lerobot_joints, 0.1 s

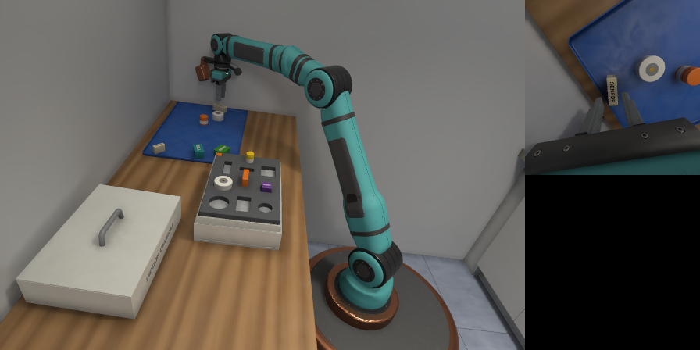R joints 32 31 65 0 85 -30, 817 -481 895, 0 0 -100, 5 100 0, 33. Base. Camera 322 850 1442, 16 -82 -55, -96 -26 12
{"j1.pos": 32.5, "j2.pos": 30.6, "j3.pos": 64.5, "j4.pos": 0.1, "j5.pos": 84.6, "j6.pos": -29.6, "grip.pos": 30, "forward.pos": 0.0, "left.pos": 0.0, "turn_left.pos": 0.0}

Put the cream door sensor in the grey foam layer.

{"j1.pos": 32.5, "j2.pos": 30.6, "j3.pos": 64.9, "j4.pos": 0.1, "j5.pos": 84.3, "j6.pos": -29.6, "grip.pos": 30, "forward.pos": 0.0, "left.pos": 0.0, "turn_left.pos": 0.0}
